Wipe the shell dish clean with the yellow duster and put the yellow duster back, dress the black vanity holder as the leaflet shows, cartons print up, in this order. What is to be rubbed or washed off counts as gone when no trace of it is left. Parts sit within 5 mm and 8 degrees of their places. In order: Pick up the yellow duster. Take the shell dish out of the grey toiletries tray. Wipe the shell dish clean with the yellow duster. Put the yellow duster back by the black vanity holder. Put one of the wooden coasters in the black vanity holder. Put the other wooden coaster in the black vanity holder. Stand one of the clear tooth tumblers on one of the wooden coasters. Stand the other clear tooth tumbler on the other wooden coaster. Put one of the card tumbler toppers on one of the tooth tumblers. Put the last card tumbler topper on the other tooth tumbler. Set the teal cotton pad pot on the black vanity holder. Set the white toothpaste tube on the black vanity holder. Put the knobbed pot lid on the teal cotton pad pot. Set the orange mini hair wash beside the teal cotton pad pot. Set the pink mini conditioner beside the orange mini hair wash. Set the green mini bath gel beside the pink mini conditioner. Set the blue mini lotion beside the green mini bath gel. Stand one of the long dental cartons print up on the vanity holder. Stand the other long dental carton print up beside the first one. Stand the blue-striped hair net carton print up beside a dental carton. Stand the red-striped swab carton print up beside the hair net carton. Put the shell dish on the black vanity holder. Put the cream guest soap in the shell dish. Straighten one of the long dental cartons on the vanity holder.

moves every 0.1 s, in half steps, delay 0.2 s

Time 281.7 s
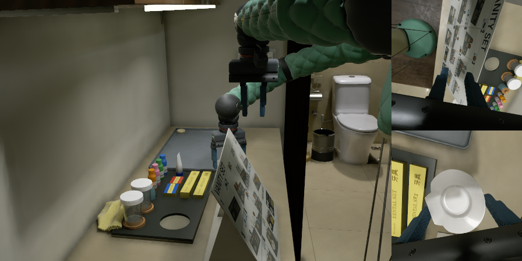C518 R523635560501600500597499525095e598567661 L532562467501600500402501521030e553498343

R427498425500518500500
R432496421500518500500
R440496420501518502500
R446496413501518502500
R452496411501518502500
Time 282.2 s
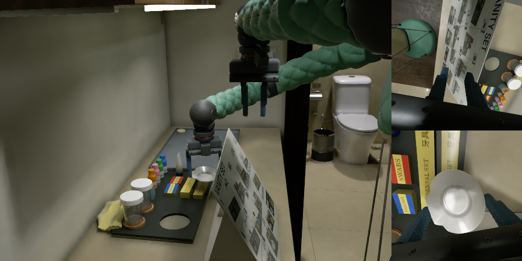C518 R502635541501600500600499508095e577579642 L532562467501600500402501521030e553498343

R454496406501518502500e432524410
R457496407501518502500e437518411
R458496405499518503500
R459496407498516501500
R461500414500516500500
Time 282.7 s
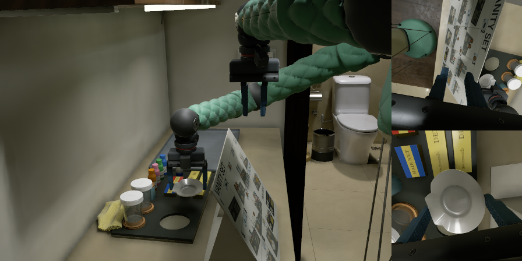C518 R488635517500600501600500490095e560586620 L532562467500600500402501521030e553497343

R468508427501514502500
R483518455501508502500
R497522486
R503514501
R503502503498500501500
